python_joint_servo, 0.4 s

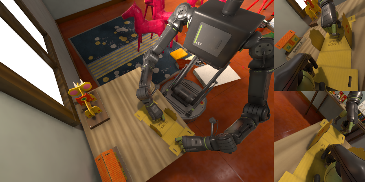R joints 50 7 -47 64 66 -77 -55, 516 20 -1, 1 -4 -100, -1 100 -4, 28, tips 16 18 106, 16 77 107, 6 44 74, -10 40 66, -22 39 60. L joints 29 36 -18 88 66 -72 -36, 532 243 29, 6 -7 -100, -65 75 -9, 25, tips 19 -19 106, 16 -76 107, 6 -43 74, -10 -40 66, -22 -39 59. Torso joints 329. Base. Camera 762 165 806, -31 -40 -86, -72 69 -6
right.servo_j([0.870, 0.126, -0.821, 1.125, 1.152, -1.342, -0.954])
right.gripper.move(0.028)
right.move_thumb(0.016, 0.018, 0.106)
right.move_index(0.016, 0.077, 0.107)
right.move_middle(0.006, 0.044, 0.074)
right.move_ring(-0.010, 0.040, 0.066)
right.move_little(-0.022, 0.039, 0.060)
left.servo_j([0.504, 0.620, -0.307, 1.532, 1.146, -1.249, -0.632])
left.gripper.move(0.025)
left.move_thumb(0.019, -0.019, 0.106)
left.move_index(0.016, -0.076, 0.107)
left.move_middle(0.006, -0.043, 0.074)
left.move_ring(-0.010, -0.040, 0.066)
left.move_little(-0.022, -0.039, 0.059)
torso.move(0.329)
base.move(0.000, 0.000, 0.000)

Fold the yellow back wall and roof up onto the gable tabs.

right.servo_j([0.869, 0.120, -0.831, 1.112, 1.142, -1.339, -0.953])
right.gripper.move(0.032)
right.move_index(0.014, 0.086, 0.110)
right.move_little(-0.021, 0.039, 0.060)
left.servo_j([0.457, 0.620, -0.249, 1.418, 1.262, -1.200, -0.775])
left.gripper.move(0.026)
left.move_thumb(0.016, -0.018, 0.106)
left.move_ring(-0.010, -0.040, 0.065)
left.move_little(-0.021, -0.039, 0.059)
base.move(0.000, 0.000, 0.001)
